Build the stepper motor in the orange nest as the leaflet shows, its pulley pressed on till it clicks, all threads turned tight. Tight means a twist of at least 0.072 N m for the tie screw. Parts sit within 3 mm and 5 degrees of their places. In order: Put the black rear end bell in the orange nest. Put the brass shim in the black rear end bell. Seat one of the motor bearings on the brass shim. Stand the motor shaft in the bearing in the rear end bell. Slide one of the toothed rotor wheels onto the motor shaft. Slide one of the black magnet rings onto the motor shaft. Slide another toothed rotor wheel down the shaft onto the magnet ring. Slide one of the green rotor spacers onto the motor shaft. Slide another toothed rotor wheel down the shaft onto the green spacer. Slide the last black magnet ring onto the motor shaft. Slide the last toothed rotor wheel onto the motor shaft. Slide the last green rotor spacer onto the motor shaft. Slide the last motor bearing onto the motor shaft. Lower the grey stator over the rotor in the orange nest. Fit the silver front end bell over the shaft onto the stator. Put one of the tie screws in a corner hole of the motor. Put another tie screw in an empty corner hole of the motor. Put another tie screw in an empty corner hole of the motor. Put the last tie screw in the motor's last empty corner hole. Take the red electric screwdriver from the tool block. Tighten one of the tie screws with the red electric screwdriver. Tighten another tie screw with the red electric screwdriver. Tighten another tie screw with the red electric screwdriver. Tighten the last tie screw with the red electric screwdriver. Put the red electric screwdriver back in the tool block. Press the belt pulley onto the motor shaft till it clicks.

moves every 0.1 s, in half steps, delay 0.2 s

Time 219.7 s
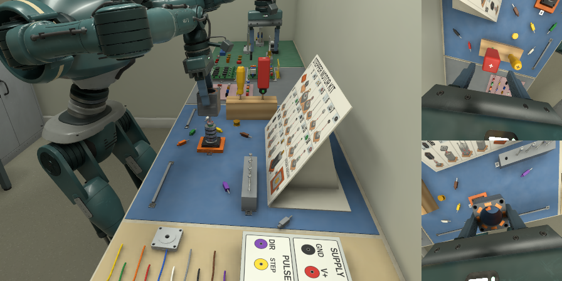C528 R496579462516599496482499402057e463521390 L544565529500600500401500510070e498526586

R502520536e514512533
R500522506e502510504
R500510496500500498500
hold
hold
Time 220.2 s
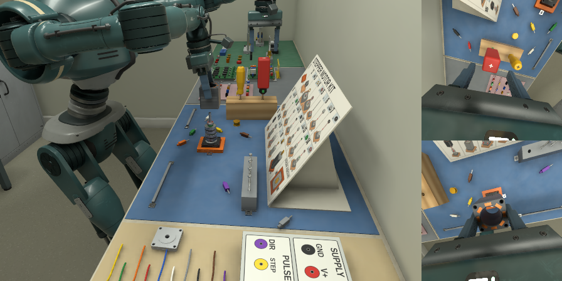C528 R497582475516599498487500401057e469522404 L544565529500600500401500510070e498526586

hold
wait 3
R498510500
R496526500
R494544500
R494552502
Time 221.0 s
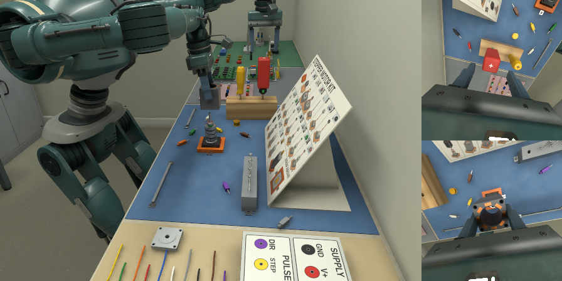C528 R497583475517598498487500401057e469522403 L544565529500600500401500510070e498526586

R494550502
R496540500500502500500
R498526500
R498520500
R498520500
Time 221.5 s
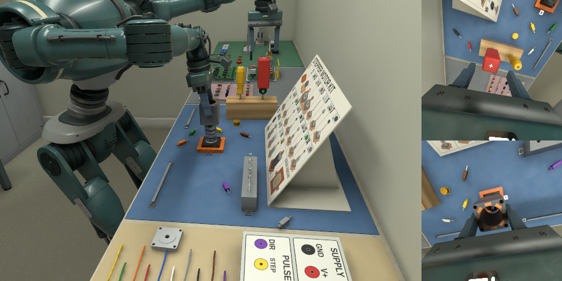C528 R496595475517598497487500401057e470529404 L544565529500600500401500510070e498526586

R498528500e500514504
R500538500e502514508
R500542500 Le500496500
R498536500
R498524500
